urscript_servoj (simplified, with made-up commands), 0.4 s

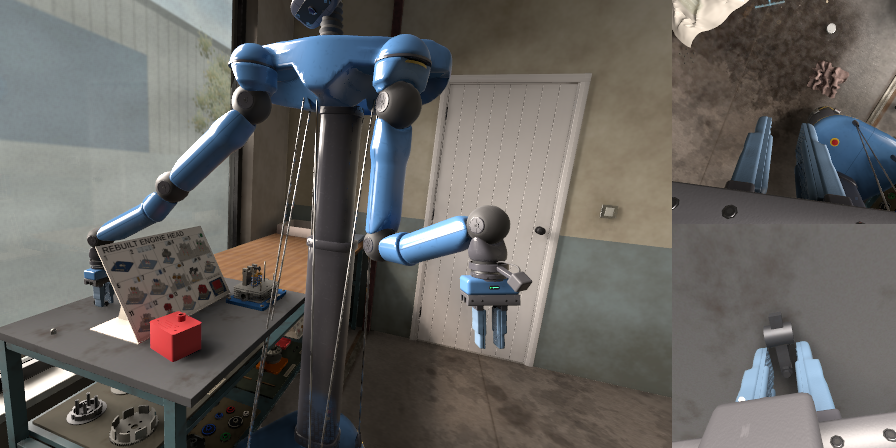R joints 77 38 22 0 -60 8, 193 -707 18, 0 1 -100, -100 -9 0, 23. L joints 51 -8 125 -1 -107 144, 286 470 226, 10 14 -98, 26 -96 -11, 24. Torso joints 834. Base. Camera 924 349 527, -94 -31 -17, -32 94 8
right: servoj([1.3443, 0.6548, 0.3881, 0.0000, -1.0486, 0.1324])
right: rq_move(192)
left: servoj([0.8852, -0.1330, 2.1759, -0.0099, -1.8646, 2.5129])
left: rq_move(189)
set_torso([0.834])
set_base([0.000, 0.000, 0.0000])

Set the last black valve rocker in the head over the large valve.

right: servoj([1.3441, 0.6644, 0.3664, -0.0002, -1.0376, 0.1327])
right: rq_move(254)
set_base([0.000, 0.000, -0.0001])
